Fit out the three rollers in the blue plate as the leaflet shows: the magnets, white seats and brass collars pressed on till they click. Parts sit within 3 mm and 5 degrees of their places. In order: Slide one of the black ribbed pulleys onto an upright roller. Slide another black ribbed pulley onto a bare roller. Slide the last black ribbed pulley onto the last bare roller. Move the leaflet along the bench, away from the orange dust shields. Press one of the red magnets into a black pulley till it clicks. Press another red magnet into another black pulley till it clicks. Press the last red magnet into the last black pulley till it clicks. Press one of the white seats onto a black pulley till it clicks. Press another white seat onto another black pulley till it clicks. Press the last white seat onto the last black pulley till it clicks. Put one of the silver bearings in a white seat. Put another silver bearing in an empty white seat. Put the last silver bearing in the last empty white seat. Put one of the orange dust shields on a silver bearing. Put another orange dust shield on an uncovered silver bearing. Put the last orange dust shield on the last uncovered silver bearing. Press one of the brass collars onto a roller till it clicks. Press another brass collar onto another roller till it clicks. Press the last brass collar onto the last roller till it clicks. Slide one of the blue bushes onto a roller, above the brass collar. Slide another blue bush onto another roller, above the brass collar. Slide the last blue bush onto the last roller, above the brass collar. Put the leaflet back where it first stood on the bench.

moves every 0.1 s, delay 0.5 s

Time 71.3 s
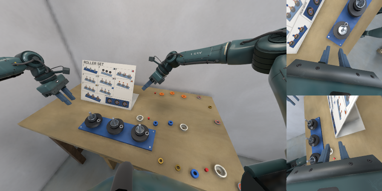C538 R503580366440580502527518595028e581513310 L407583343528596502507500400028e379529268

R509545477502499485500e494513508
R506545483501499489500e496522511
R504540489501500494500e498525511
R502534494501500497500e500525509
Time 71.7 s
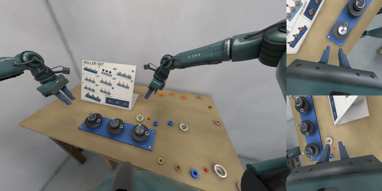C538 R507590355462593503528508596028e580509309 L407583343528596502507500400028e379529269

R501527496500500498500e501523507
R500519498e501520505
R500512500e503512502
R501506500e502507501
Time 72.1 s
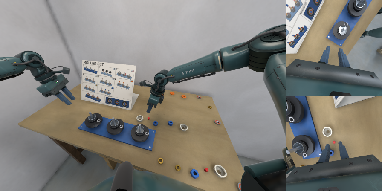C538 R510610347479598506528501596028e578517313 L407583343528596502507500400028e379529268

hold
hold
hold
R500502500
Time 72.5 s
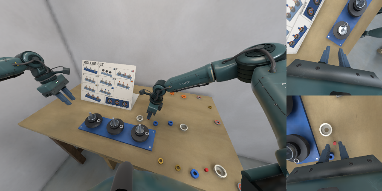C538 R510617347480598505528501596028e578525315 L407583343528596502507500400028e379529268

R500504500e502507501
R500506500e504511501
R501507501e503510501
R500507501e501507501
R500506500
R500504500
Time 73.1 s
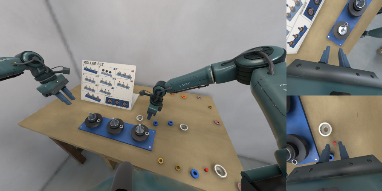C538 R510618347480598505528500596028e579526315 L407583343528596502507500400028e379529269

R500502500
R500501500
R500501500500500500472
R500500500
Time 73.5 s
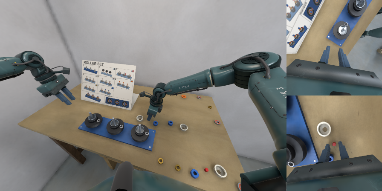C538 R510620347480598505528500596028e579530316 L407583343528596502507500400028e379529269

hold
hold
hold
hold
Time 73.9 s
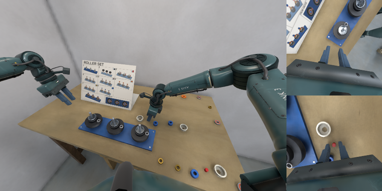C538 R510621347480598505528500596028e579530316 L407583343528596502507500400028e379529269

hold
hold
R500494500501500500500
R500485499
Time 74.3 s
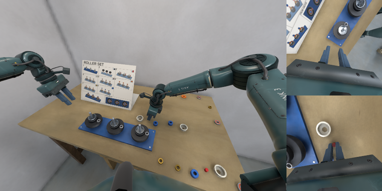C538 R510621347480598505528500596010e579530316 L407583343528596502507500400028e379529268

R500472495
R499462489
R497458478
R496461465
R494472454e505475489
R493484449e501478491
R494497451
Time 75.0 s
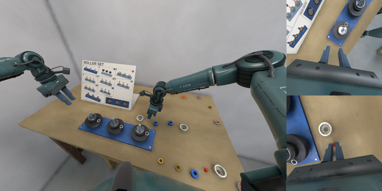C538 R510613346480598506528499596010e582524313 L407583343528596502507500400028e379529268

R495504458
R497514472
R498519486
R499518495
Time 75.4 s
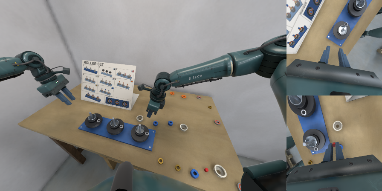C538 R508599330480598507528499596010e585514309 L407583343528596502507500400028e379529269

R499512498
R500506500
hold
hold
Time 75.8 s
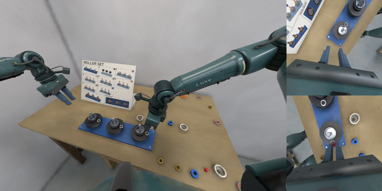C538 R506603315480598507528499596010e582514310 L407583343528596502507500400028e379529269

hold
hold
R500501501
R500503501
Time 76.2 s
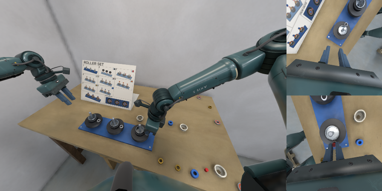C538 R506606315480598506528499596010e582515311 L407583343528596502507500400028e379529269

R500504500
R500503500
R500503500
R500503500
R500504500
R500504500
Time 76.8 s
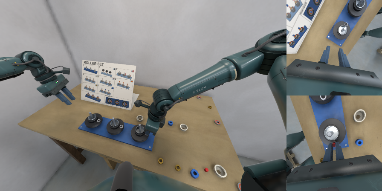C538 R506607315480598506528499596010e581516311 L407583343528596502507500400028e379529268

R500505500
R499505500
R499505500
R499506500499500499500
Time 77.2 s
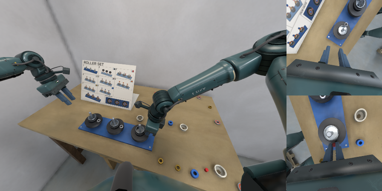C538 R506608315480598506528499596010e581517311 L407583343528596502507500400028e379529269

hold
hold
R499504500
R500502500e498498500
R500501500
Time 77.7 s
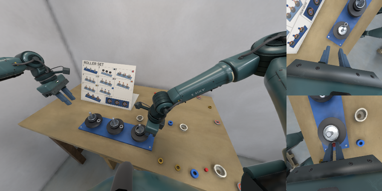C538 R506609315480598507528499596010e581517312 L407583343528596502507500400028e379529269

R500500500
hold
R500500500500500500510
hold
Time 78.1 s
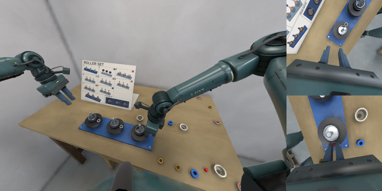C538 R506609315480598506528500596010e580517312 L407583343528596502507500400028e379529269

hold
hold
hold
hold
R500494500
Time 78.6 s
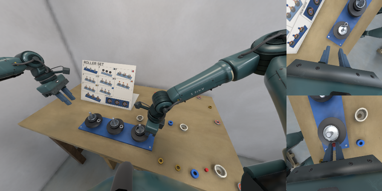C538 R506609315480598506528500596015e580516312 L407583343528596502507500400028e379529269

R501487501
R505481507500503501500
R511480515500507501508
R520484525501512501500
R526489532501515502500
R529493537501518502500e529514489
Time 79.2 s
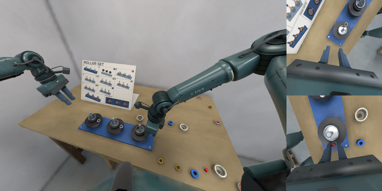C538 R506608315481598506528500596020e581515311 L407583343528596502507500400028e379529268

R530496538501519502500e525514490
R531498539501519501500e522511490
R531497539501518501500e518514492
R530498538501518501500e517515493
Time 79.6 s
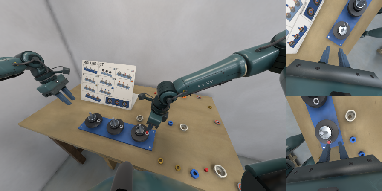C538 R512600323480598509539499592028e591514306 L407583343528596502507500400028e379529269

R531499538502518502500e512510494
R530500538502518501500
R530500539502519501500
R530500539502519501500
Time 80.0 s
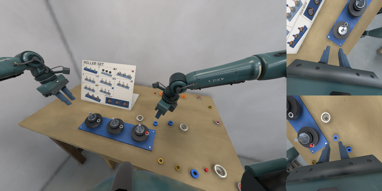C538 R525598338480597516562500578028e600520302 L407583343528596502507500400028e379529269

R531500538503518501500
R530501537503518501500
R529502537502518501500
R525504533502516501500
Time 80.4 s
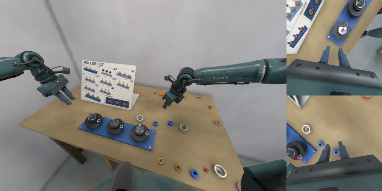C538 R539598356484596523582500557028e604523300 L407583343528596502507500400028e379529269

R522504529502514500500
R518505523502511500500e492502507
R515506518501509500500e493500505
R509506512501506500500e495502504
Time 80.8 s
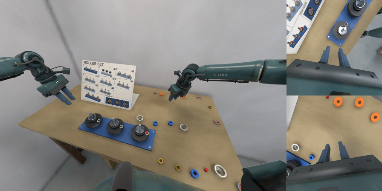C538 R552599371489595529594501533028e604526301 L407583343528596502507500400028e379529269

R505506507
R502504502
hold
hold
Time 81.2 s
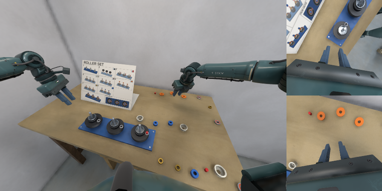C538 R559601381494594532598500518028e601527304 L407583343528596502507500400028e379529268

hold
B500501500
B502504499
B504510497
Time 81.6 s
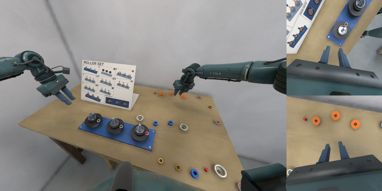C538 R561603383495594533599500514028e600528304 L407583343528596502507500400028e379529268

B507517495
B510523493
B512528492
B514532491
B515535491
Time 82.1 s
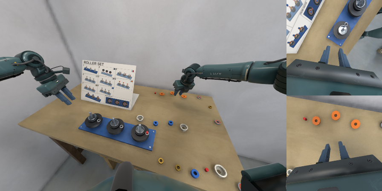C538 R561603383495594533599500514028e600528304 L407583343527596502507500400028e379529269

B515535490
B515534490
R500500500500501500500 B514532491
B512528492
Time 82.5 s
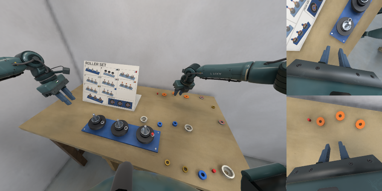C538 R561603383495594533599500514028e599528304 L407583343527596502507500400028e377529269

B510523493
R501500500 B507517495
B504510497
hold
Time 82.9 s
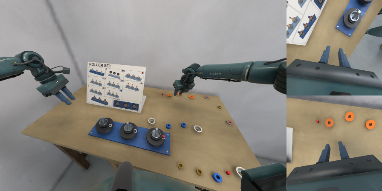C538 R561602383495594533599500514028e599528304 L407583343528596502507500400028e378529269

hold
hold
hold
hold
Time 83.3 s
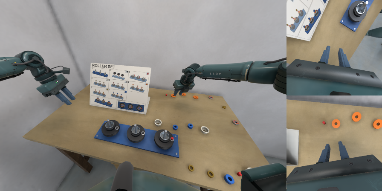C538 R561603383495594533599500514028e600528304 L407583343528596502507500400028e379529269

R500494500 L497496501
R500487501 L492493504
R497481506500501500500 L482497508
R494481514500503500500 L475506510500500500510
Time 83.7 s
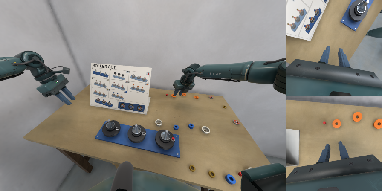C538 R561603383495594533599500514028e600528304 L407583343528596502507500400028e379529268

R487488527500506500500 L478515509
R482499538500508500500 L485519506
R480514542500508500500 L493517504
R481525540501508500500 L498512502
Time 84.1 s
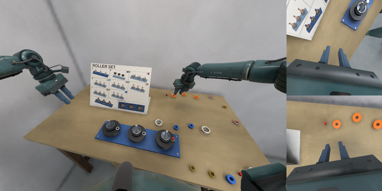C538 R561599384495594533599500513028e600526304 L405581345528596502507500400028e380529270

R486533529501506500500 L500506500
R491536519501504500500
R496533510
R498528505501501500500
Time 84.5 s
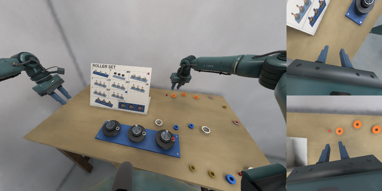C538 R555597398499594533600500503028e585529313 L396588348528596502507500400038e381532272

R500519503
R500513501
R500506500
hold
